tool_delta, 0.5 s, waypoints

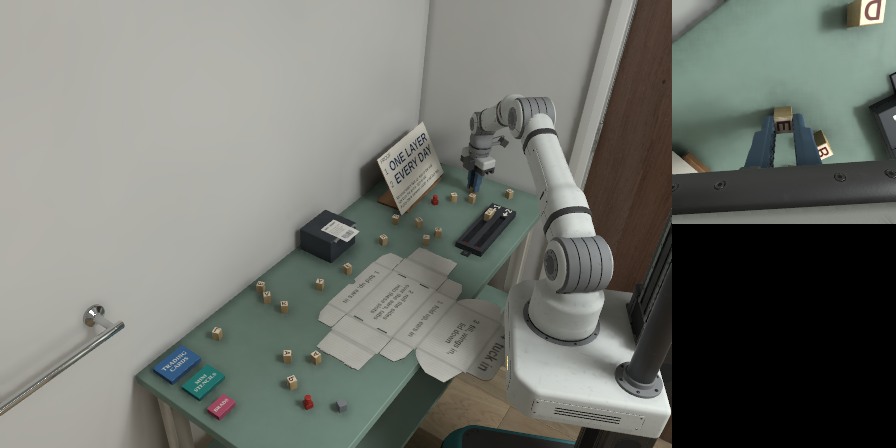R 450 1095 1704, 0 100 -1, 47 -1 -88, 17. Base. Camera 1123, 0 59 81, 100 -1 0

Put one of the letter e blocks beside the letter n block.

R469562447500500479483 B500500500
